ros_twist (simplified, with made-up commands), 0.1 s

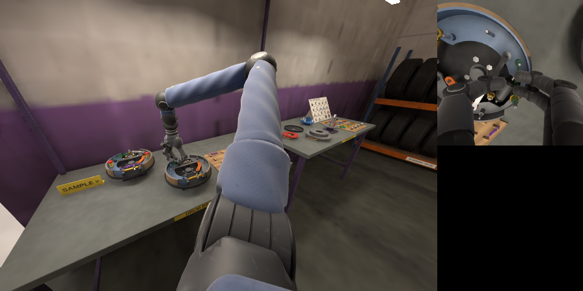R 488 -733 104, 0 0 -100, 97 -26 0, 12, tips 0 -18 158, 15 16 160, -15 16 160. Base. Head -76 27. Camera 75 -98 577, 22 -86 -46, -97 -24 0

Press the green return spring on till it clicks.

twist: {linear: {x: -0.002, y: 0.002, z: -0.011}, angular: {x: 0.00, y: 0.00, z: 0.00}}
gripper: {position: 0.012}
thumb: {thumb_x: 0.000, thumb_y: 0.000, thumb_z: 0.000}
index: {index_x: 0.000, index_y: 0.000, index_z: 0.000}
middle: {middle_x: 0.000, middle_y: 0.000, middle_z: 0.000}
cmd_vel: {linear: {x: 0.000, y: 0.000}, angular: {z: 0.00}}
head: {pan: 0.00, tilt: 0.00}
